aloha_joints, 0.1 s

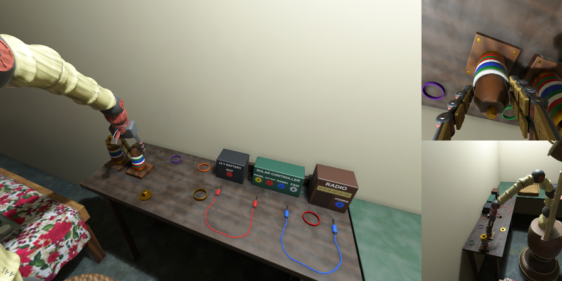R joints -46 5 29 93 -1 35 3, 466 450 121, 22 22 -95, -69 72 0, 58. Torso joints 62. Camera 197 -313 630, 60 60 -53, 70 -71 -1
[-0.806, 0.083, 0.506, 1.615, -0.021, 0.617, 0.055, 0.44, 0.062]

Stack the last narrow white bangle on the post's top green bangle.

[-0.807, 0.086, 0.506, 1.613, -0.022, 0.617, 0.056, 0.58, 0.062]
